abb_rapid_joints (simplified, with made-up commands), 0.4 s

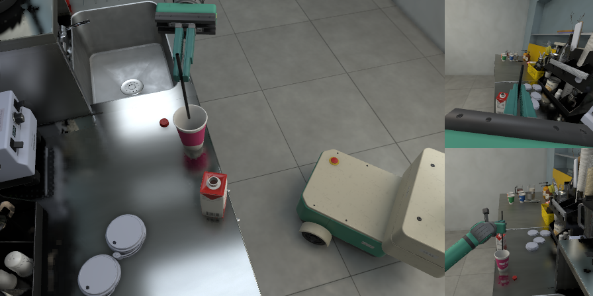R joints 17 60 -72 106 112 -54 134, 423 505 296, -44 86 -25, 89 46 0, 7. Camera 89 927 788, 28 -50 -82, -87 -49 0
MoveAbsJ [17.2,59.6,-72.2,106.1,112.2,-53.7,134.4], v10, fine, tool0;
g_MoveTo 7.2;

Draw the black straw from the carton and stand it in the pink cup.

MoveAbsJ [17.5,58.3,-72.8,105.7,111.5,-53.9,133.4], v20, fine, tool0;
g_MoveTo 8.5;
